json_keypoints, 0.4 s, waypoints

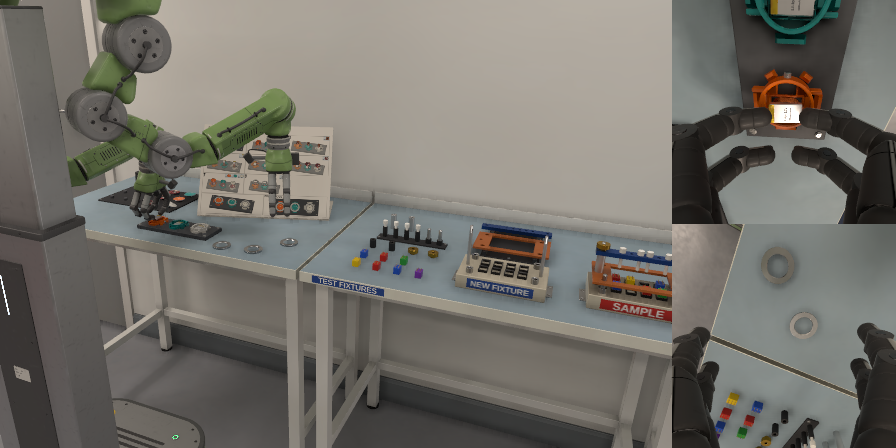R 372 -367 135, 0 0 -100, 89 46 0, 126, tips 18 -74 147, 18 74 147, -18 74 147, -18 -74 147. L 376 75 27, 4 11 -99, -100 -1 -4, 21, tips 19 19 131, 18 -18 131, -18 -15 130, -18 15 130. Base. Camera -878 -1041 612, 87 35 -36, 38 -92 1
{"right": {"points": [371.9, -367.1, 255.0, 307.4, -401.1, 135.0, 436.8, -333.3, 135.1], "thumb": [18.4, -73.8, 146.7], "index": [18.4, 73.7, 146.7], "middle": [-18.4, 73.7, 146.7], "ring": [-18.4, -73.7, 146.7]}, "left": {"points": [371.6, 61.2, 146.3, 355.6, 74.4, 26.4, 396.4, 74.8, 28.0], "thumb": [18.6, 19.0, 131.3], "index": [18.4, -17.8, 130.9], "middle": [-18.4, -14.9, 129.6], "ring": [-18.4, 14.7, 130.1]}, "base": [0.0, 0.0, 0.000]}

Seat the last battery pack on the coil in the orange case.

{"right": {"points": [371.8, -367.0, 255.1, 307.4, -401.0, 134.9, 436.8, -333.2, 135.2]}, "left": {"points": [371.7, 61.4, 146.5, 354.7, 74.5, 26.5, 397.8, 74.9, 28.2], "thumb": [18.6, 19.7, 131.4], "index": [18.4, -19.5, 131.0], "middle": [-18.4, -16.6, 129.6], "ring": [-18.4, 16.4, 130.0]}, "base": [-0.1, 0.0, 0.000]}
